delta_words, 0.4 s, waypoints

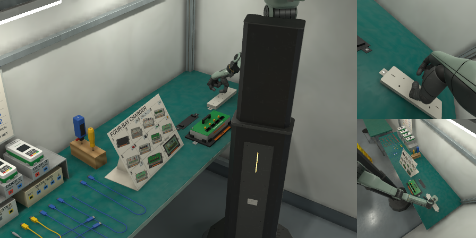R 237 1364 2485, -1 100 -1, -86 -1 51, 11, tips 22 35 129, 23 78 131, 8 52 90, -14 48 79. Base. Camera 1428, 0 53 85, 100 0 0

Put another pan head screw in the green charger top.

R right 8 down 34 away 17 tipaway 1 cw 4 tipright 1 open 1t500500500i500500500m500500499r500500500 B500500500
